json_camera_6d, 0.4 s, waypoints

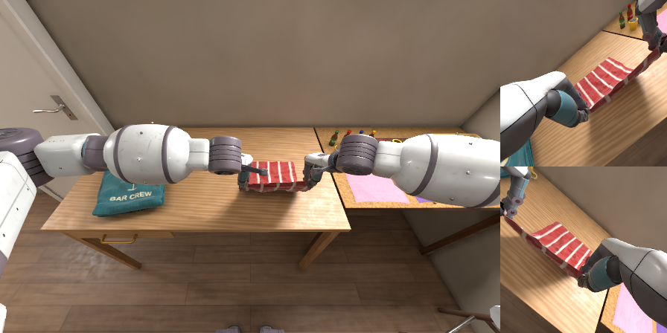R 226 63 684, 3 74 68, -18 -66 73, 0, tips 22 54 153, 32 67 156, 6 60 154. L -25 63 681, -2 73 68, -17 67 -72, 0, tips 19 -52 153, 30 -65 156, 6 -64 154. Base. Head 0 49. Camera 1546, 0 -66 -75
{"right": {"position": [0.226, 0.063, 0.684], "rotation": [-0.983, 0.141, -0.117, -0.182, -0.661, 0.728], "gripper": 0.000, "thumb": [0.022, 0.054, 0.153], "index": [0.032, 0.067, 0.156], "middle": [0.006, 0.060, 0.154]}, "left": {"position": [-0.025, 0.063, 0.681], "rotation": [0.985, 0.132, -0.113, -0.172, 0.667, -0.725], "gripper": 0.000, "thumb": [0.019, -0.052, 0.153], "index": [0.030, -0.065, 0.156], "middle": [0.006, -0.064, 0.154]}, "base": [0.000, 0.000, 0.000], "head": [0.001, 0.848]}

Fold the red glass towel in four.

{"right": {"position": [0.225, 0.056, 0.689], "rotation": [-0.983, 0.140, -0.118, -0.181, -0.654, 0.735], "gripper": 0.000, "thumb": [0.025, 0.085, 0.139], "index": [0.028, 0.042, 0.145], "middle": [0.007, 0.050, 0.149]}, "left": {"position": [-0.025, 0.057, 0.686], "rotation": [0.985, 0.129, -0.115, -0.172, 0.658, -0.733], "gripper": 0.000, "thumb": [0.025, -0.083, 0.140], "index": [0.028, -0.041, 0.144], "middle": [0.007, -0.055, 0.150]}, "base": [0.000, 0.000, 0.000], "head": [0.001, 0.848]}
